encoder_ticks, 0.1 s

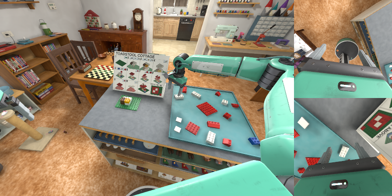R joints 101 49 -108 90 -83 80 -76, 645 -323 100, 1 1 -100, 91 42 1, 78. L joints 110 77 -86 124 108 -107 73, 416 379 264, -1 0 -100, 39 -92 0, 110. Torso joints 624. Base. Camera 136 -18 560, 71 -16 -68, -22 -98 0
3196,2605,818,3068,1107,2954,1184,78,3301,2927,1068,3463,3272,833,2875,110,624,0,0,2048

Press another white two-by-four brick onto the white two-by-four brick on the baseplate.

3194,2663,811,3039,1102,2956,1092,78,3302,2926,1069,3462,3272,832,2876,110,623,0,0,2048
